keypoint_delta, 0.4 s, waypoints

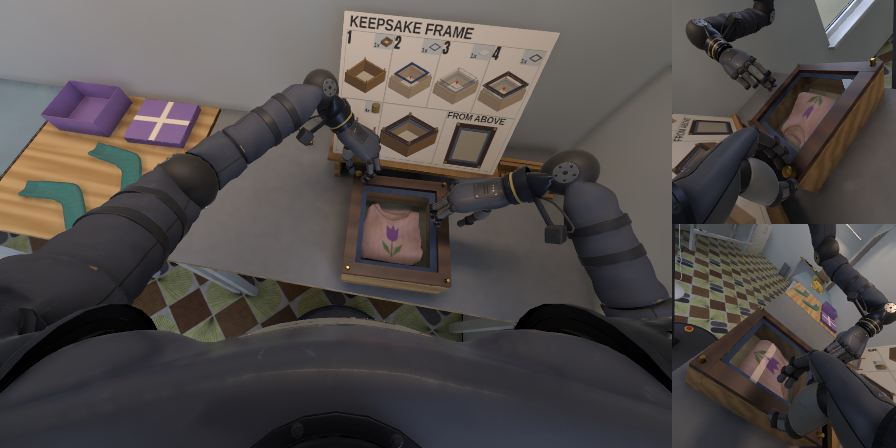R 256 547 251, -5 100 1, -99 -5 13, 37, tips 15 21 124, 24 73 125, 7 72 125, -10 40 66, -21 39 60. L 59 572 399, 2 100 -1, -88 3 47, 20, tips 15 -29 125, 23 -64 125, 6 -65 125, -10 -40 66, -21 -40 59. Base. Head 0 66. Camera 1466, 0 91 41, 100 0 0

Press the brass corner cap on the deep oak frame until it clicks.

R499501501497499497506500497t500501500i500501500m500500500r500500500l500500500 L499500498512500498492501510t500493500i500505500m500505500r500500500l500500499 B500500501 E501500
